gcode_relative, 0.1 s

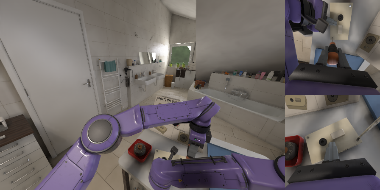R 486 -40 56, 65 -21 -73, -32 -95 -1, 0. L 475 -122 210, 1 0 -100, 97 -25 0, 29. Base. Camera 137 21 591, 90 21 -38, 23 -97 0

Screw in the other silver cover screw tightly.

T2 G91 G1 X1.2 Y0.1 Z-2.5 A-0.1 B0.3 C-2.1 S0.0
